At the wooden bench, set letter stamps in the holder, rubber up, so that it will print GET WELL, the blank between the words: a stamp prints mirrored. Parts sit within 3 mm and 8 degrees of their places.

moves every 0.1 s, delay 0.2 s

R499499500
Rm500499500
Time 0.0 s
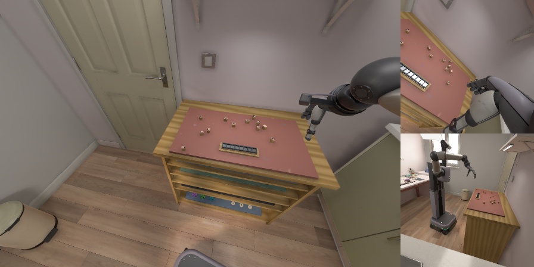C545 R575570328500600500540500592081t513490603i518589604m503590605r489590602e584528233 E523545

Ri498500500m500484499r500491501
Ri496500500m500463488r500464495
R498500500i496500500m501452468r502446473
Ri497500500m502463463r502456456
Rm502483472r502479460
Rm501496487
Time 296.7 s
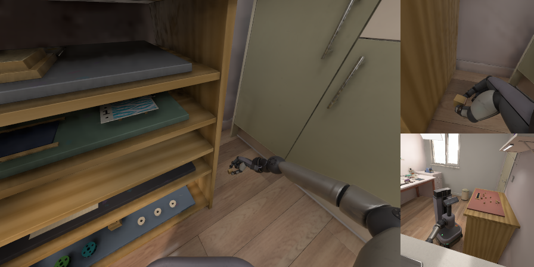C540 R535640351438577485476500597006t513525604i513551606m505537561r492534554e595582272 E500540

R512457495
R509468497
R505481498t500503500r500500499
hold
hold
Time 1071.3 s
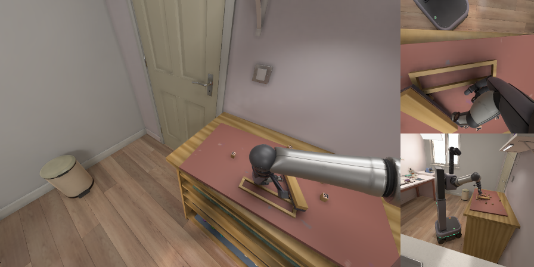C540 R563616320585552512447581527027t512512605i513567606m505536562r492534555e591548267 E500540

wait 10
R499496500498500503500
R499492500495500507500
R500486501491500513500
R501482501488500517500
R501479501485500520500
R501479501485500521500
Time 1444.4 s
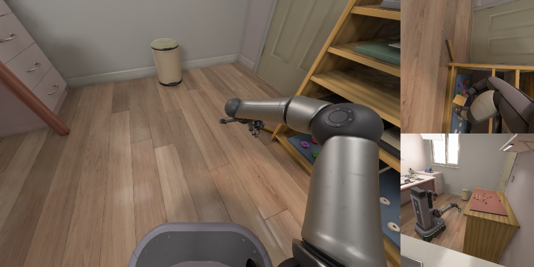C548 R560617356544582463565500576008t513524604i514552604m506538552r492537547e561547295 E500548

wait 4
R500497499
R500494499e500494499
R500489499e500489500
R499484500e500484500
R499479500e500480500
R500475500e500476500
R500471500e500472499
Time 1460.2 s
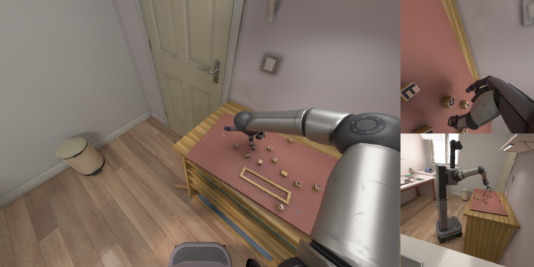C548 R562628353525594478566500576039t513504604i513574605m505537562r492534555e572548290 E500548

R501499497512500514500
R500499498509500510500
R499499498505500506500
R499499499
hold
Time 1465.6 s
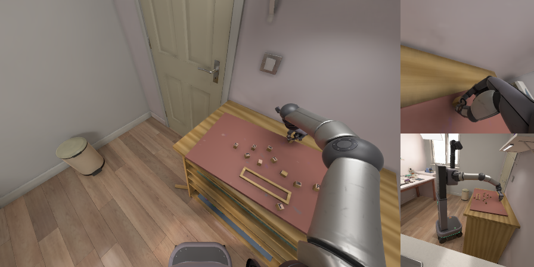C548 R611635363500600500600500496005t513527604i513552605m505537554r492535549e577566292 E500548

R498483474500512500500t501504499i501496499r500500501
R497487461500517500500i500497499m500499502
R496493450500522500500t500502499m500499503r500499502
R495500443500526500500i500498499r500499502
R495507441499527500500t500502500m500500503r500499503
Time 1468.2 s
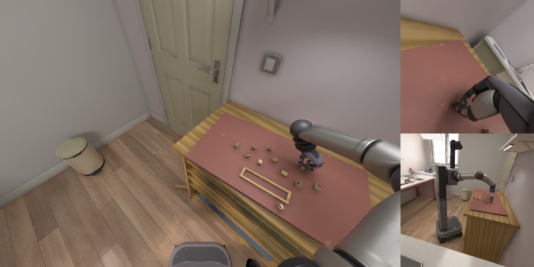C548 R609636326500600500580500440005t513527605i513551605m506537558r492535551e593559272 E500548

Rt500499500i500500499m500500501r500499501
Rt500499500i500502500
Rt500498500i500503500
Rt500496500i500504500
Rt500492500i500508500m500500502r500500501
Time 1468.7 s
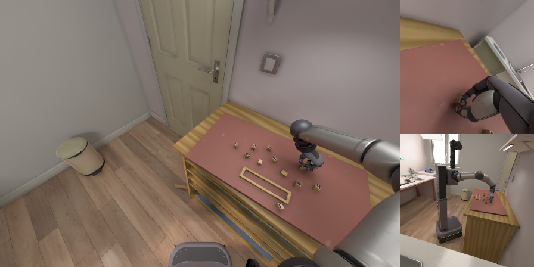C548 R608636326500600500580500440007t513525605i513553605m506537558r492534551e593559272 E500548

R499497500t500488500i500512500m500499503r500500503
R499493500
R499488500m500500503r500500503
R499483499
R498479499501502499500
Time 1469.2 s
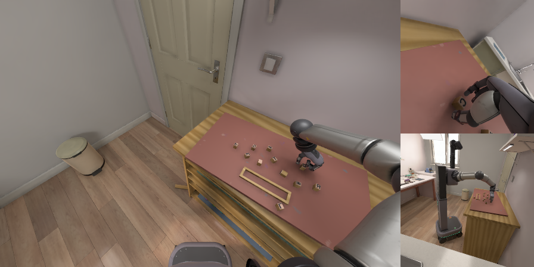C548 R608635326500600500580500440024t513514605i513565605m506536560r492534554e593559272 E500548

R496477499502505499500
R492479498503512497500
R487483497505520495500
R481488496506529493500
R476493495507536490500
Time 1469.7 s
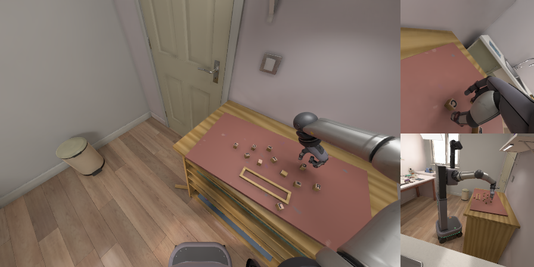C548 R607627326502600502575500433027t513512605i513566605m506537562r492534555e594556270 E500548

R473497495507542488500
R470499495506547486500
R469499495504550484500e480497525
R468500495502551483500e478498526
R468501496500550483500
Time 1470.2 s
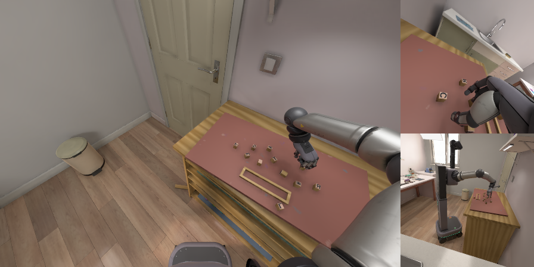C548 R598625324521598506527500404027t513512605i513566605m506537562r492534555e590555276 E500548

R469505497498549483500
R472508497496545485500
R476512498495541487500
R480513498495534490500
R485512499495526493500
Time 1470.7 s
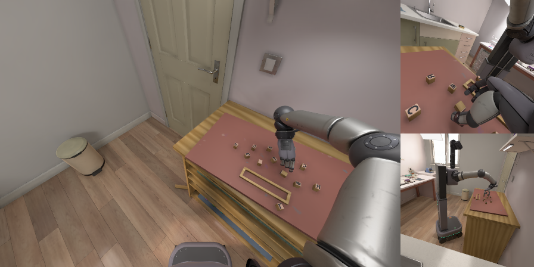C548 R586627322540590481458500409027t513512605i513566605m506537562r492534555e581556286 E500548

R490509499496517496500
R494504499498509498500
hold
hold
hold
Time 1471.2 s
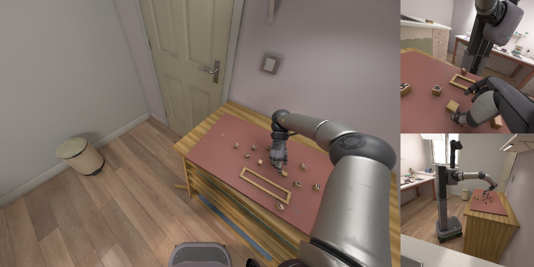C548 R581631321539585464432500426027t513512605i513566605m506537562r492534555e578562291 E500548

R501506497t500505500i500496500
R503512496t500512500i500488500
R505517494500501500500t500507500i500493500
R505517494t500506499i500496499m500500499r500500499
R504514495t500502500i500498500m499500500r500499500
R502510496t500502500i500498500
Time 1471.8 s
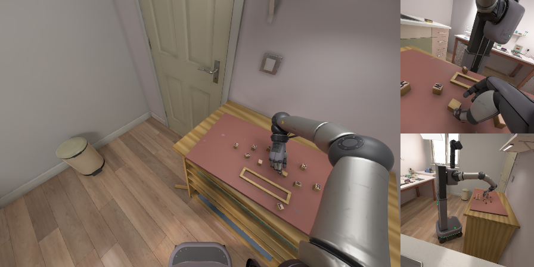C548 R582634320539585464432500427014t513520605i513558605m506537562r492534555e578564291 E500548

R501506498t500505499i500494499m500500499r500500499
Rt500502500i500498500m500500501r500500501
Rt500502500i500498500m500500501r500501500
Rt500505499i500495499m500500498r500500499
R499499499r500500497
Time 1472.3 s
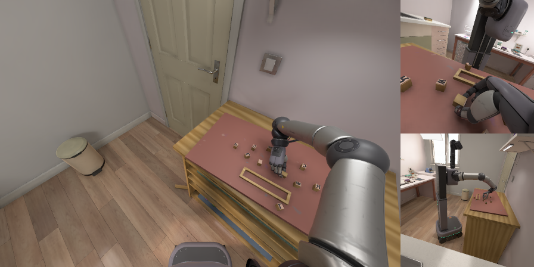C548 R583639319538585463431500427009t513524604i513555605m505536561r492534555e579566291 E500548

Rt500506499i500494499
Rm500500497r500500498
Rt500506499i501494499r500500498
R499498499t500507498m500500497r500500498
R499495499t500506499i501495499m500500497r500500498
R499491499501500500500t500504499i500497499r500501499
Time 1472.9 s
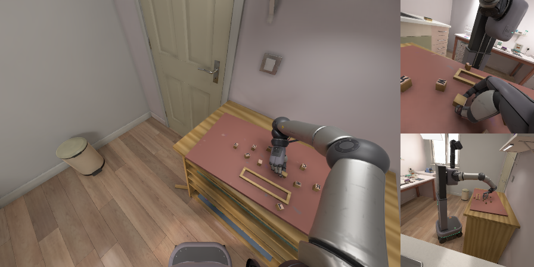C548 R583639319538585464432500427008t513525604i513553605m505537558r492534552e579566291 E500548

R499487499502501501500t500503499i500497499m500501500
R500485500505503504500t500502499i500498499m500500502r500501501
R502484500509506509500m500500503r500500502
R504487500514508513500t501504499i501496499
R506491500518511517500t501506499i501493499r500500501
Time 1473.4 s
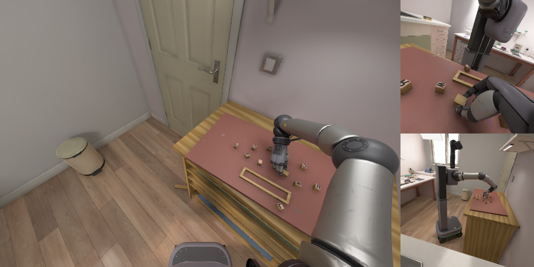C548 R583635319537586465431500428008t512525604i513554605m505537556r492535550e580564289 E500548

R506495499523513520500t501507499m500500498r500500498
R506497499527514521500i501493498
R507498499530515521500i501494498
R507498499532516521500t500504499i500496499r500501499
R506499499533516520500i500497499
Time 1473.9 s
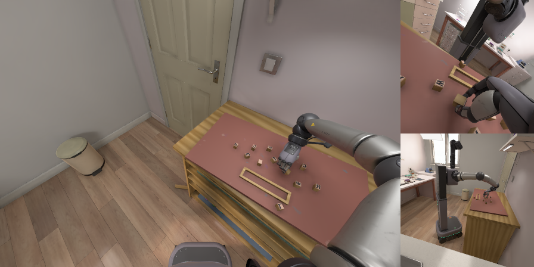C548 R585632320510599487420500440007t513525604i513554605m505537557r492535550e593562274 E500548

R505500499533515518500t500503499i500498499m500500501r500500501
R504501499531514515500t500502500m500500502r500499502
R503501499528513513500i500498500m500500503r500499503
R503500500524511510500t501505499i501494499m500500502
R502500500519509507500t501507498m500500499r500500499
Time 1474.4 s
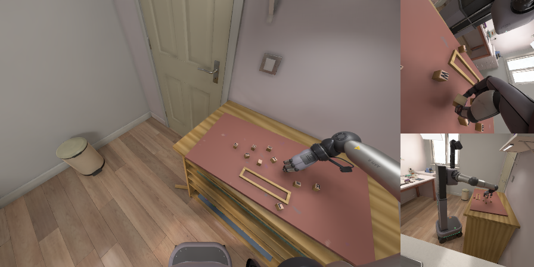C548 R587632321485593534409500459008t512525604i513554605m506537557r492535550e605573248 E500548

R501500500512506504500t501505499
R500500500506503502500t500504499i500496499
Rt500503499m500500501
R499500500501500500500t500503499i501497499r500500501
Rt500502500m500500502r500500502
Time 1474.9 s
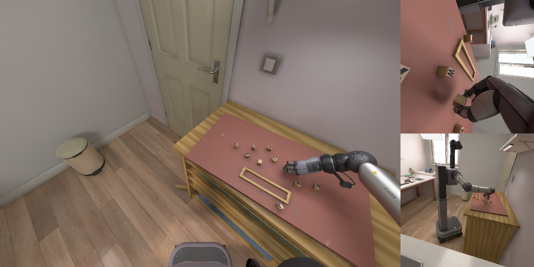C548 R588632322482579558404500471008t513525605i513554605m506537557r492534551e605585235 E500548

Ri501498500
Rt500505499i500496499
R499503500
R499506500501500500500t500504499i500496499
R499508500t500503499i500497499
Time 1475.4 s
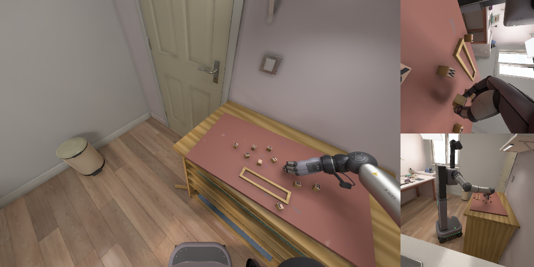C548 R588632322482579559404500471008t513524605i513554605m506536559r492534552e605585234 E500548

R499508500t500502500
R499507500501500500500i500498500m500500501r500500501
R499507499
R500506498
R500503497t500502499m500500501
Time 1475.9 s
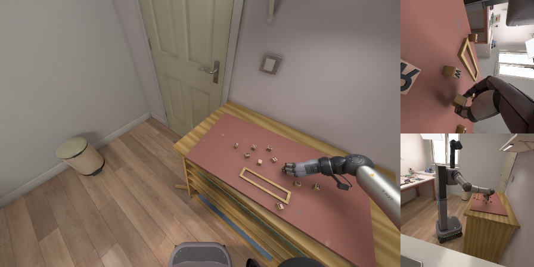C548 R588635322482578560404500471009t512524605i513554605m506536559r492534552e605585234 E500548

R500502497r500500501
R500501497
R500501498
hold
hold
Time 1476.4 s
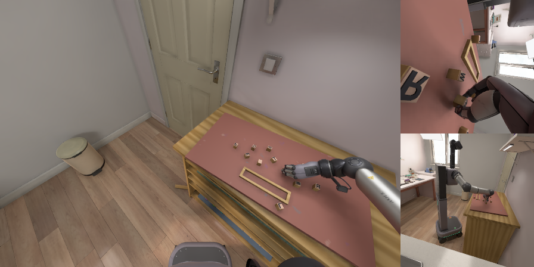C548 R588637321482578560404500471008t512524605i513554606m506536560r492534554e605586234 E500548

Rt500501500i500499500
hold
Rt500499500i500501500
Rt500498500i500502500
Rt500496500i500504500
R499498500t500495500i500505500
R499493500t500490500i500510500m500500501r500500501
R499487500t501492500i500508500
R499478500499500500500m500500502
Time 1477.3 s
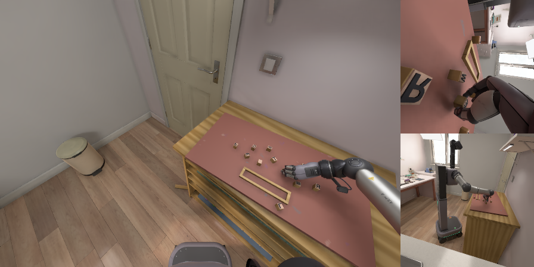C548 R588637321482578560404500471014t512521605i513558606m506536560r492534554e605586233 E500548

R499471500498500499500
R499466501494500498500r500499501
R498465501490500497500
R498467502486500496500i500499500
R498472502484500495500
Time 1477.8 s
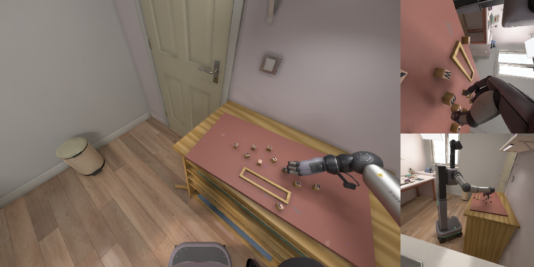C548 R588629321483579558404500471026t513513605i512566606m506536562r492534555e605586233 E500548

R498481502482500494500
R498490502481500494500
R498496502481500494500
R498498502483500495500
R499498502487500496500
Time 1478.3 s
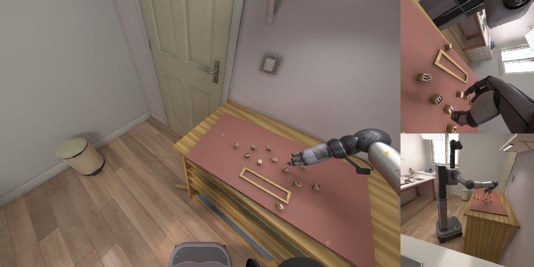C548 R588619321489592538404500471025t513513605i513565606m506536562r492533556e605578241 E500548

R499499501490500497500
R499499501494500498500
hold
hold
hold
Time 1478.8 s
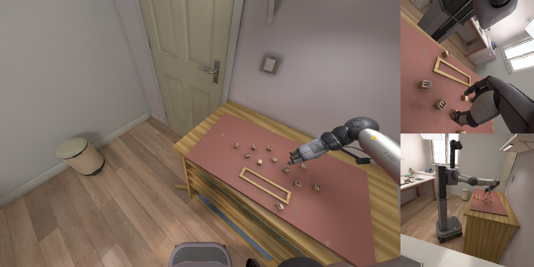C548 R588618321494598520404500471025t513513605i513565606m506536562r492533556e604571249 E500548

hold
B502505498
B505514496
B509525493
B512534490
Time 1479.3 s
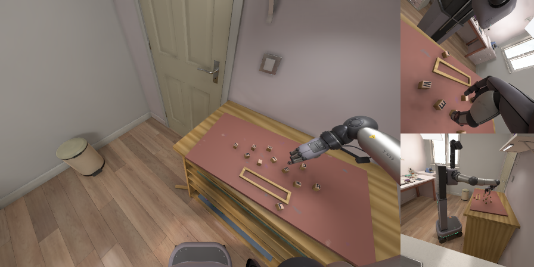C548 R588619321494598520404500471025t513513605i513565606m506536562r492533556e604571250 E500548

B515542487
B518549484
B520555482
B522559482
B523561481
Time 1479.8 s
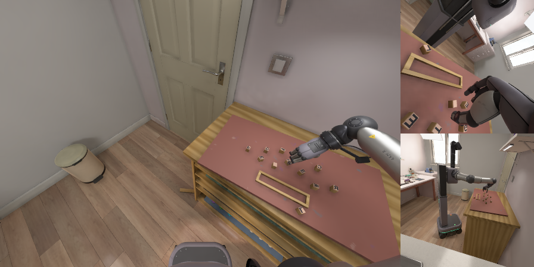C548 R588618321494598520404500471025t513513605i513565606m506536562r492533556e606571250 E500548

B523562480
B522561481
B522559482
B520555483
B518549484
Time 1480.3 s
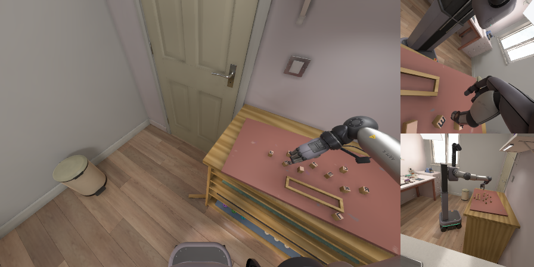C548 R588618321494598520404500471025t513513605i513565606m506536562r492533556e608571249 E500548

B516542486
B513535489
B509526492
B505516495
B502507498
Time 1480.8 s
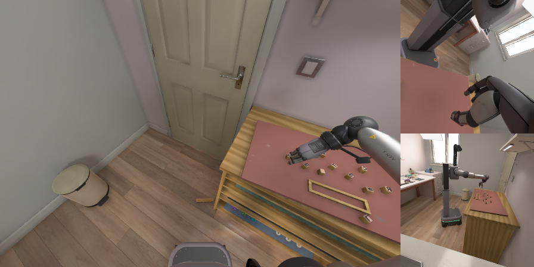C548 R589618321494598519404500471025t513513605i513565606m506536562r492533556e606571249 E500548

B502505499
B505510498
B508519495
B512528493
B515535492
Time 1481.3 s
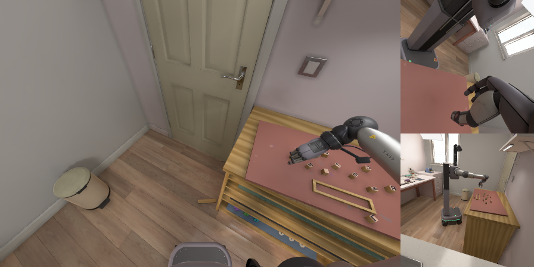C548 R588619321494598520404500471025t513513605i513565606m506536562r492533556e604571250 E500548

B518542491
B520547489
B522552488
B524556487
B526560486
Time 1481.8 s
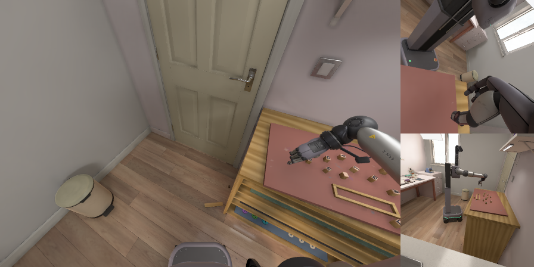C548 R588618321494598520404500471025t513513605i513565606m506536562r492533556e606571249 E500548

B527562486
B527563486
B527563485
B527562485
B526560486
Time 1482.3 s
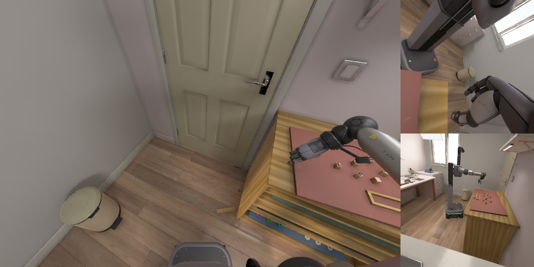C548 R588618321494598520404500471025t513513605i513565606m506536562r492533556e608571249 E500548

B525557487
B523553488
B521548489
B518543490
B515537491
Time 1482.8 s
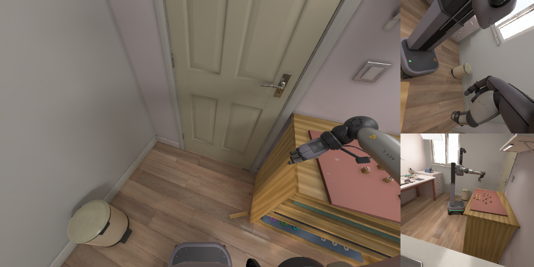C548 R588618321494598520404500471025t513513605i513565606m506536562r492533556e607571249 E500548

B513530493
B510522495
B506514497
B502506498
hold
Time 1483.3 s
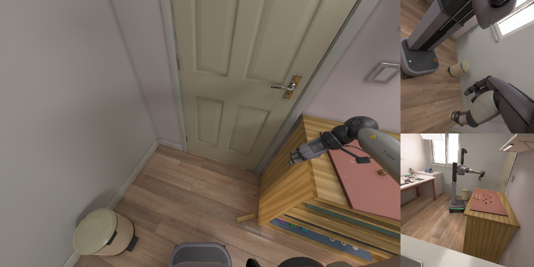C548 R589618321494598519404500471025t513513605i513565606m506536562r492533556e606571249 E500548

hold
hold
hold
hold
hold
